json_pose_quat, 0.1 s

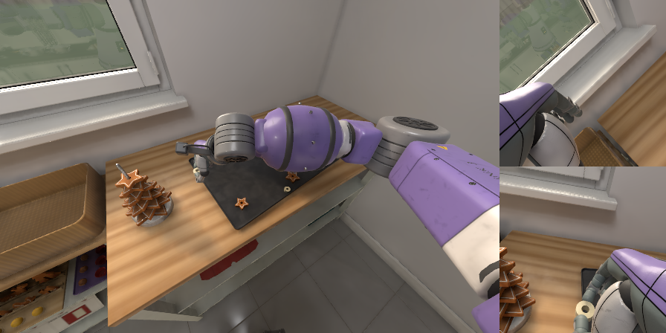R 458 96 160, -8 40 -91, 98 19 0, 8, tips 18 30 106, 18 63 108, 7 44 66, -10 41 59. L 441 447 345, 0 0 -100, -99 -17 0, 96, tips 15 12 123, 21 -106 124, 4 -106 125, -13 -107 122. Base. Camera 141 -10 508, 68 -9 -73, -13 -99 0
{"right": {"position": [0.458, 0.096, 0.160], "rotation": [0.160, -0.623, -0.754, -0.132], "gripper": 0.008, "thumb": [0.018, 0.030, 0.106], "index": [0.018, 0.063, 0.108], "middle": [0.007, 0.044, 0.066], "ring": [-0.010, 0.041, 0.059]}, "left": {"position": [0.441, 0.447, 0.345], "rotation": [0.001, 0.766, -0.643, 0.002], "gripper": 0.096, "thumb": [0.015, 0.012, 0.123], "index": [0.021, -0.106, 0.124], "middle": [0.004, -0.106, 0.125], "ring": [-0.013, -0.107, 0.122]}, "base": [0.000, 0.000, 0.000]}

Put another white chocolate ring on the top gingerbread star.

{"right": {"position": [0.457, 0.139, 0.189], "rotation": [0.161, -0.620, -0.757, -0.131], "gripper": 0.005, "thumb": [0.018, 0.031, 0.106], "index": [0.018, 0.059, 0.107], "middle": [0.007, 0.045, 0.067]}, "left": {"rotation": [0.002, 0.765, -0.643, 0.002]}}
